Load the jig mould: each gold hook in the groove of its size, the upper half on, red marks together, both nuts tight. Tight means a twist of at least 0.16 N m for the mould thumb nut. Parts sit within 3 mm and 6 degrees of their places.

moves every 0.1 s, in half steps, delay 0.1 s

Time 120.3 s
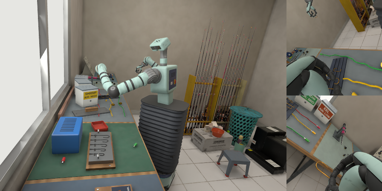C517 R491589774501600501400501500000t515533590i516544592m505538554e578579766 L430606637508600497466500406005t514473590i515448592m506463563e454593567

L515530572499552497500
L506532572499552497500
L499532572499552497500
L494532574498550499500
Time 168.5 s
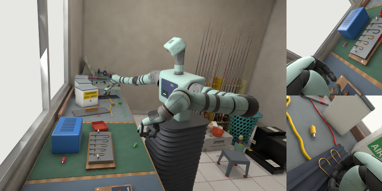C517 R420640672499600499427499432000t514532590i516543591m505536562e493585649 L516588399500600500600500506001t515471590i515450592m505464562e611547413

R502492500m500500497
R502488500m500500497
R502482500
R502478498t500502499m500500498
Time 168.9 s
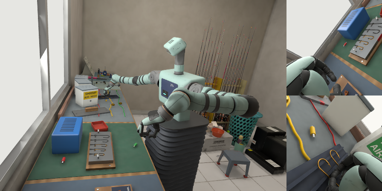C517 R420639672499600499427499432000t515533590i516543591m506537558e494585650 L516588399500600500600500506001t515471590i515450592m505464562e611547413

Rt500501499m500501498
Rt500501500i500498500m500500499
R502496500
Rm500500501
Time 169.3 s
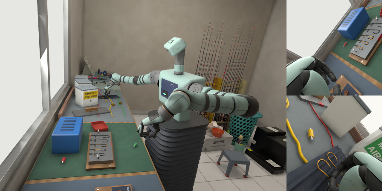C517 R420637672499600499427499432000t515532590i516542591m506537556e495584650 L516588399500600500600500506001t515471590i515450592m505464562e611547413

R502494500t500502499i501498499
R502488500
R504478500
R504458496
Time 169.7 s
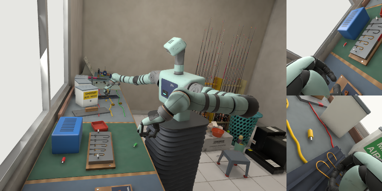C517 R420635672499600499427499432000t515532590i517542592m506537557e496584651 L516588399500600500600500506001t515471590i515450592m505464562e611547413

R505444488
R515446457500498500500
R530456422500494500500
R540474399500490500500
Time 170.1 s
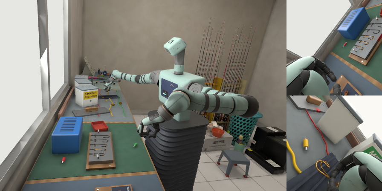C517 R422625665499600500427500431000t515532590i517542592m506537557e506582657 L516588399500600500600500506001t515471590i515450592m505464562e611547413

R543490389498486500500t500503498i500497498
R543498385496482500500
R541498385498480500500t500504498m500500499
R541498387498480498500i500496498
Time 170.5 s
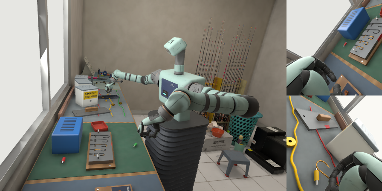C517 R431623641499600501435500424000t515532590i517542592m506537557e517584660 L516588399500600500600500506001t515471590i515450592m505464562e611547413

R541498387498480498500m500500498
R541498387496480500500
R541498387496478500500
R539498387498478500500
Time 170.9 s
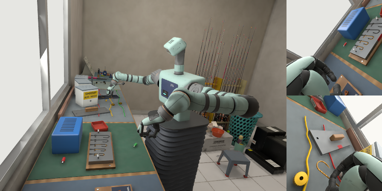C517 R439623616500600501447500415000t514532590i516542592m506537555e517584661 L516588399500600500600500506001t515471590i515450592m505464562e611547413

R535496384498480500500
R533496384498480500500e457504485
R531498384498480500500e448508478
R527498384498480500500e436510469
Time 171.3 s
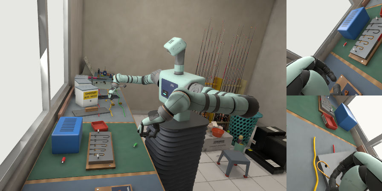C517 R447623590500600501461501408000t514532590i516542592m506537555e508584658 L516588399500600500600500506001t515471590i515450592m505464562e611547413

R525496384498480500500e429512460
R521496383498480500500e422518448
R519496381498480500500e421526436
R517496381498480502500e422534424
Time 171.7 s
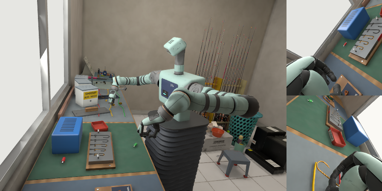C517 R452623565500600501475501403000t514532590i516542592m506537555e492588647 L516588399500600500600500506001t515471590i515450592m505464562e611547413

R513496381498480502500e425538412
R511496381498480500500e430538400
R509494378498480500500e438534391
R507496378498480502500e447530384
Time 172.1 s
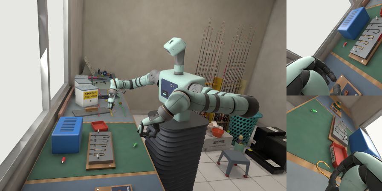C517 R455623538501600501490501401000t514532590i516542592m506537555e477595626 L516588399500600500600500506001t515471590i515450592m505464562e611547413

R505496380498480502500e455522380
R503496380500480502500e461514379
R501496380500480502500e470508375
R501496380498480500500e480502374
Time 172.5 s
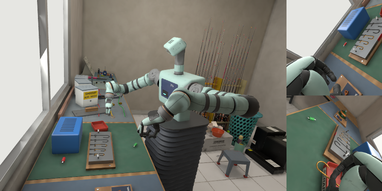C517 R456623512500600501505501400000t514532590i516542592m506537555e468599600 L516588399500600500600500506001t515471590i515450592m505464562e611547413

R501494380498480502500e490494375
R501496380498482502500
R503496380498484502500
R503496382498486502500
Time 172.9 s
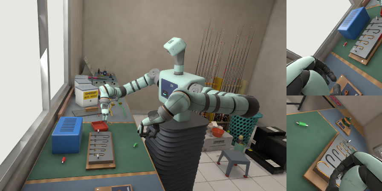C517 R456623485501600501519500402000t514532590i516542592m506537555e467596573 L516588399500600500600500506001t515471590i515450592m505464562e611547413

R503498388500490502500
R501510410500494504500
R501522436
R501526466
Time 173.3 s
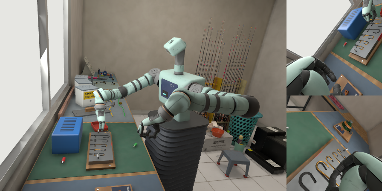C517 R457626463501600501526501403000t514532590i516542592m506537555e473590552 L516589399500600500600500506001t515471590i515450592m505464562e611547413

R501524490498500502500
R500512502i501497498
Rt501502499i501498498m500500501
hold
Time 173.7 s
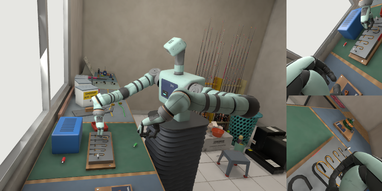C517 R457630460500600501526500403000t515532590i516542592m506537555e474590550 L516588399500600500600500506001t515471590i515450592m505464562e612547413

Rt500503499m500500502
Ri500498499
hold
hold
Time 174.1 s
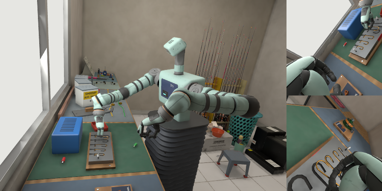C517 R457630460500600501526500403000t515533590i517542592m506537556e474590550 L516588399500600500600500506001t515471590i515450592m505464562e612547413

hold
R502496504
hold
hold
R502510502500504500500
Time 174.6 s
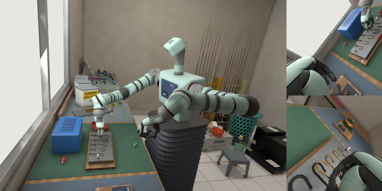C517 R457630460500600500526500403000t515533590i516543592m506537557e474590550 L516588399500600500600500506001t515471590i515450592m505464562e612547413

R502520502500506500500
R502518502
R502512502
R500510502
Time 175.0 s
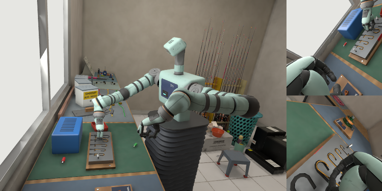C517 R457634460500600501523501403000t515533590i516543592m506537557e475592550 L516588399500600500600500506001t515471590i515450592m505464562e611547413

R500508502
hold
hold
hold
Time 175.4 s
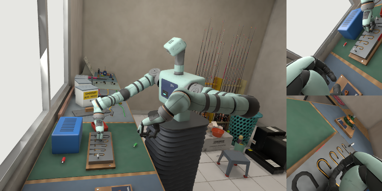C517 R457636460500600501523500403000t515532590i516542592m506537557e476592549 L516588399500600500600500506001t515471590i515450592m505464562e611547413

Rt500501499i500499499
Rt500501500i500500501
Rt500499500i500501500
Rt500498500i500502500
Rt500497500i500503500
R502498504t500497500i500504501
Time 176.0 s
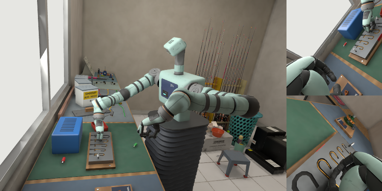C517 R456636460500600501523501403000t514531590i517543591m506537557e476592549 L516588399500600500600500506001t515471590i515450592m505464562e611547413

Rt500496500i499505501
Rt500496500i499505501
Rt500498500
Rt500501500i499504502
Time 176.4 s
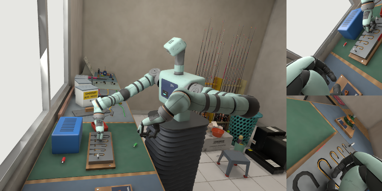C517 R457636460500600501523501403003t514527590i516547591m506537557e476593550 L516588399500600500600500506001t515471590i515450592m505464562e612547413

Rt500503500i500503502
hold
hold
R502486502t500498500i499508501m500500502
R502470504m500499504
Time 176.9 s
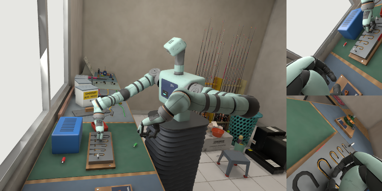C517 R457635460500600501523501403001t514530590i516549592m506537557e475592550 L516588399500600500600500506001t515471590i515450592m505464562e611547413

R501448516i499503500m500500504
R500438532i499499499m500500503
R497454568t500499500i500497499
R496476602m500500501
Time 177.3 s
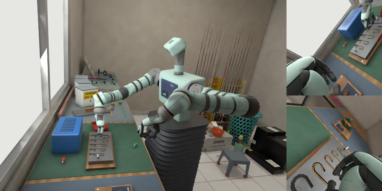C517 R456625465500600500523500403005t514527590i515554592m506537561e470592558 L516588399500600500600500506001t515471590i515450592m505464562e612547413

R495490618
R495496622
R494498622
R495498620500502498500
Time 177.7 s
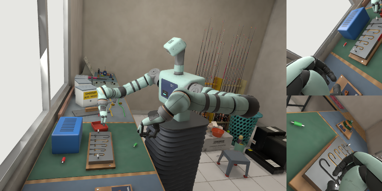C517 R455623490499600500523500403005t514527590i515552592m506537562e466597584 L516588399500600500600500506001t515471590i515450592m505464562e612547413

R495500620500506498500
R495500620502512498500e518504610
R493498620502518498500e525498610
R490498622502522498500e533490613
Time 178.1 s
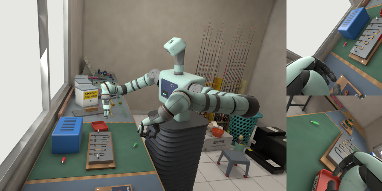C517 R454623516499600500516500401005t514527590i515552592m506537562e470598609 L516588399500600500600500506001t515471590i515450592m505464562e612547413

R491500622500526498500e539484611
R489500619500526500500e548480606
R487498617502526500500e553474598
R483498619502526498500e559466593
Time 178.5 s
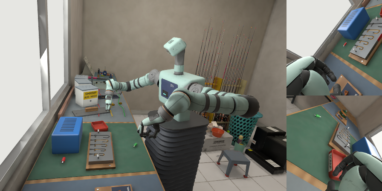C517 R451623542499600500497500400005t514527590i515552592m506537562e481593633 L516588399500600500600500506001t515471590i515450592m505464562e611547413

R481500619500526498500e564466585
R479498619500526500500e565468573
R475498616502526500500e563470563
R471498616502528500500e562474551
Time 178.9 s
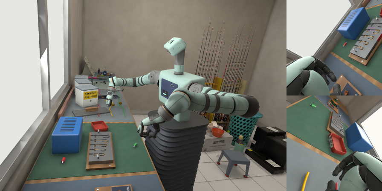C517 R447623567500600499478499403005t514527590i515552592m506537562e495586650 L516588399500600500600500506001t515471590i515450592m505464562e611547413

R469500616502528500500e561484541
R469500618502526500500
R465498616502526500500
R463498615502528500500
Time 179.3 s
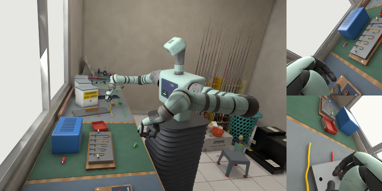C517 R440623592500600500459500409005t514527590i515552592m506537562e507583657 L516588399500600500600500506001t515471590i515450592m505464562e611547413

R461500615502528502500
R459500615502528502500e518506505
R457498615502528500500
R457498613500528500500
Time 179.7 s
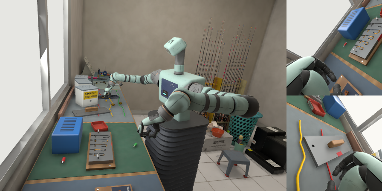C517 R431624617500600500441500419005t514527590i515552592m506537562e512583659 L516588399500600500600500506001t515471590i515450592m505464562e611547413

R457498613502528502500
R457498613502526502500
R457498613502526500500
R457498613502524500500
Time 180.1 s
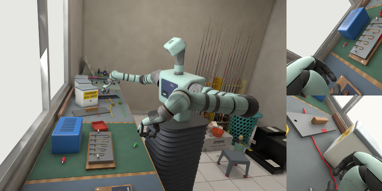C517 R421623641500600499427500432005t514527590i515552592m506537562e508582658 L516588399500600500600500506001t515471590i515450592m505464562e611547413

R457502611502520502500
R462512603502514502500
R474534574
R487552539
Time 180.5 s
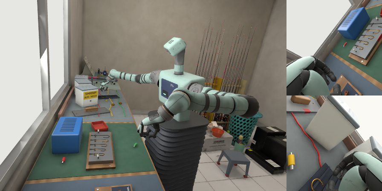C517 R412626663500600499419499441005t514527590i515552592m506537562e496581652 L516588399500600500600500506001t515471590i515450592m505464562e611547413

R497548516
R502530506
R504514502
hold
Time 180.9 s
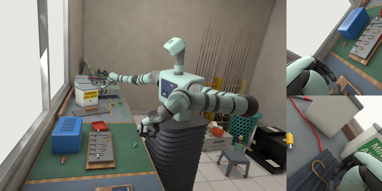C517 R411635666500600500419500441005t514527590i515552592m506537562e492584649 L516588399500600500600500506001t515471590i515450592m505464562e611547413

hold
hold
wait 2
R504496498
hold
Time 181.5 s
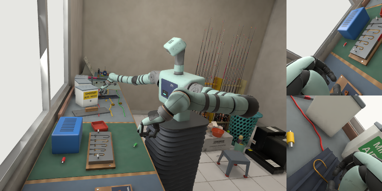C517 R411635666500600500419500442005t514527590i515552592m506537562e493584649 L516588399500600500600500506001t515471590i515450592m505464562e611547413

hold
hold
R502510498500502500500
R502520498
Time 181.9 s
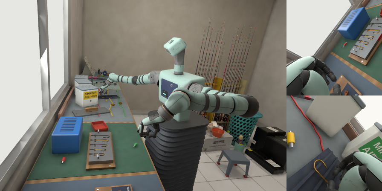C517 R411636666500600500419500442005t514527590i515552592m506537562e493585649 L516588399500600500600500506001t515471590i515450592m505464562e611547413

R502518500
R502512500
R502506500
hold
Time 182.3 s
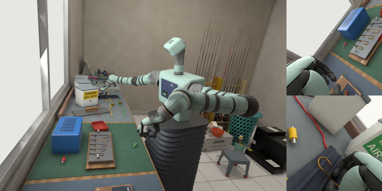C517 R411640666500600500418500442005t514527590i515552591m506537562e492586647 L516588399500600500600500506001t515471590i515450592m505464562e611547413

hold
hold
Rt500504500i500495500
hold
hold
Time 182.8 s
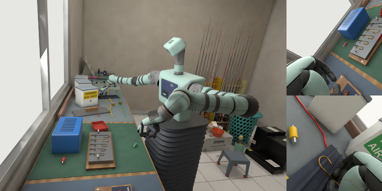C517 R411640666500600500418500442001t514529590i515549592m506537562e492586647 L516588399500600500600500506001t515471590i515450592m505464562e611547413

Rt500503500i500495500
Rt500503500
Rt500503500i500495500
Rt500504500
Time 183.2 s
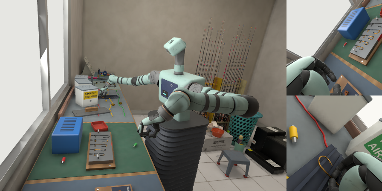C517 R411640666500600500418500442000t514532591i516544592m506537562e492586647 L516588399500600500600500506001t515471590i515450592m505464562e611547413

Rt500501499i500498499
Rt501502498i501497497m500500498
Rm500500497
R502494500t501504498i501496498
R502490500m500500497
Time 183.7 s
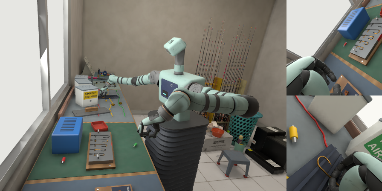C517 R411640666500600500418500442000t515532590i516543591m506537560e492586647 L516588399500600500600500506001t515471590i515450592m505464562e611547413

R502484500
R502478498m500500497
R504482498
R504490500
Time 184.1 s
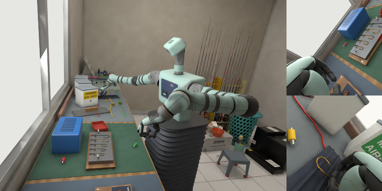C517 R411637666500600500418500442000t515533590i516543591m506537556e493585649 L516588399500600500600500506001t515471590i515450592m505464562e611547413

R502494500m500501498
hold
R502496500500500498500
hold
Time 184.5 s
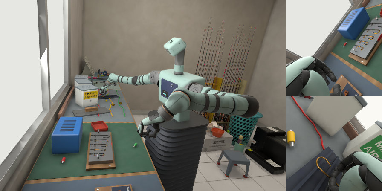C517 R411637666500600500418500442000t515533590i516543591m506538554e492585649 L516588399500600500600500506001t515471590i515450592m505464562e611547413

hold
R502488500
R502478498
R504460496
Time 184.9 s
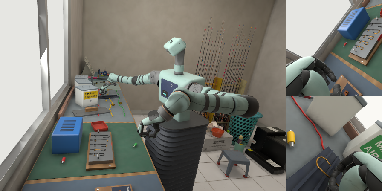C517 R411635666501600500418501442000t515533590i516543591m506538554e493584649 L516588399500600500600500506001t515471590i515450592m505464562e611547413

R507446490
R519446459500498502500
R534454426500494502500
R544474403498486500500
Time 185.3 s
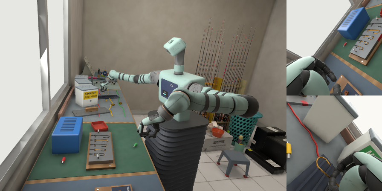C517 R414625660500600501419500442000t515533590i516543591m506538554e503581656 L516588399500600500600500506001t515471590i515450592m505464562e611547413

R546490393498482500500
R547496391498480500500
R549498389498476498500
R549498389496476498500
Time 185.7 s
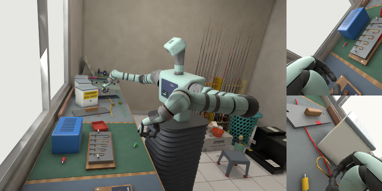C517 R423623637500600501427501431000t515533590i516543591m506538554e512582660 L516588399500600500600500506001t515471590i515450592m505464562e611547413

R547498391496476500500
R547498391498476500500
R547498391498476500500
R543498389498476500500
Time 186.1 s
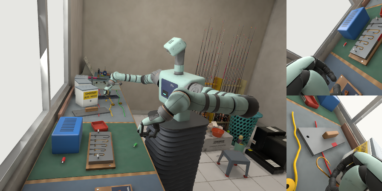C517 R434623613500600501441501419000t515533590i516543591m506538554e512582660 L516588399500600500600500506001t515471590i515450592m505464562e611547413

R539498389498476500500
R537498389498476500500
R535496386496476500500e450508474
R531496386498476500500e441514465
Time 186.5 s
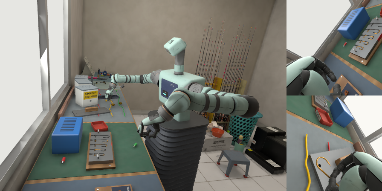C517 R442623588500600501456501410000t515533590i516543591m506538554e504582656 L516588399500600500600500506001t515471590i515450592m505464562e611547413

R529496386498476500500e435518457
R527496386498476500500e430526444
R523496383498476500500e429532434
R519496383498476500500e430538422
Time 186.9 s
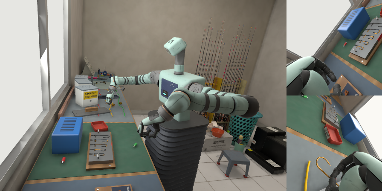C517 R448623563500600501473501404000t515533590i516543591m506538554e489587645 L516588399500600500600500506001t515471590i515450592m505464562e611547413

R517496383498476500500e433540413
R515496383498476500500e437538403
R513496383498478500500
R511496381498478502500
